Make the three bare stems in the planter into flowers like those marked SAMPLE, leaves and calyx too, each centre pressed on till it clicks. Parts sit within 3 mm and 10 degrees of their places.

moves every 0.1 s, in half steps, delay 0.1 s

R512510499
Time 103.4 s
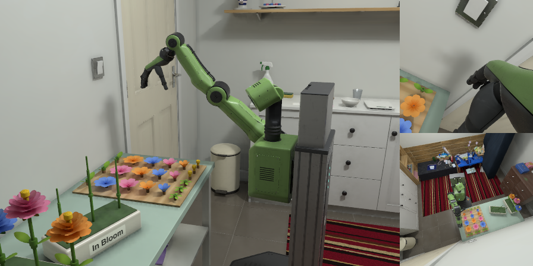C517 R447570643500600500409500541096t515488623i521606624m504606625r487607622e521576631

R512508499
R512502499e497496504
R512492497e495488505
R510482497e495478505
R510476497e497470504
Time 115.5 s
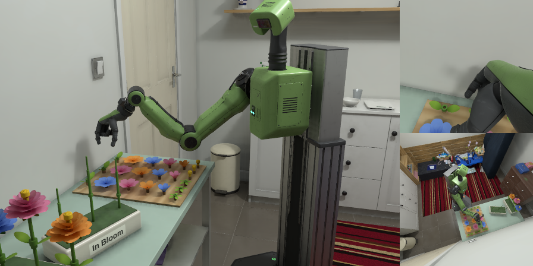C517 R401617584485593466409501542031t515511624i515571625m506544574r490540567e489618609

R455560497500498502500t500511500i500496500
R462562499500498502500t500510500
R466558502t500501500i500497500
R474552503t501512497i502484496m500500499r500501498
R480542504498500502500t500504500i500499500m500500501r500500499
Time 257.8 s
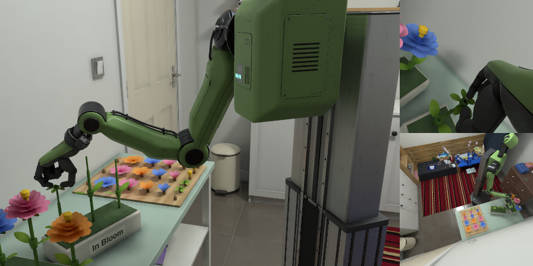C517 R404607465498600502400498502009t517530606i518564608m506544567r490541560e496587490

hold
R502500504
hold
hold
R503506506
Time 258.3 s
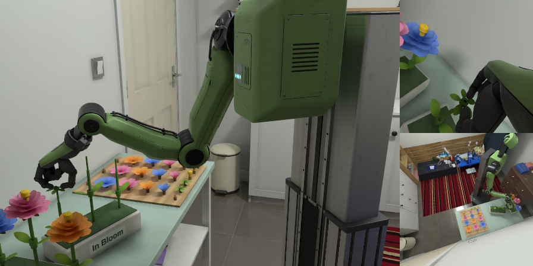C517 R404607465498600502400498502009t517530606i518563608m506544567r490541560e496587490

R503512506
R503518506500498500500
R502520504t500502500m500500501r500500501
R502522504
R502520504
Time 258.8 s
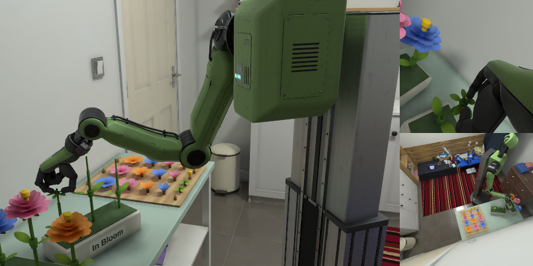C517 R404611465498600502400498501009t517530606i518564608m506544568r490541560e497588490

R503520506m500500501r500500501
R503520506t500501499i500499499
R502518504500498500500m500500502r500500502
R504516503
Rt500497501i500502500m500500502r500499502
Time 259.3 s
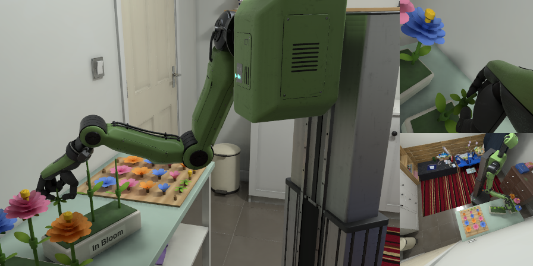C517 R404616465498600502400498500009t517530606i518564608m506544570r490541562e499588490

Rt499492501i499507500m500499503r500499502
Rt498489501i498511500m500499504r500499503
Rt500491501i499510500m500500503
Rt500495500i499505500
hold
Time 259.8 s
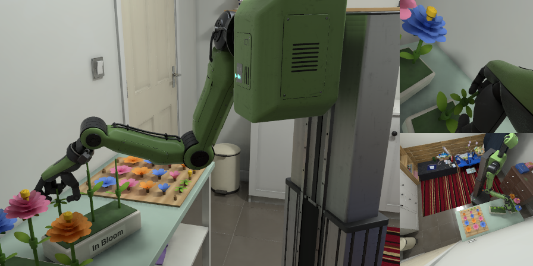C517 R404617465498600502400498500025t516519607i516575608m506543574r490540566e499588490

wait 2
R502492504
R502482504
R501474506500502500500
R501472506
R503464506500502500500
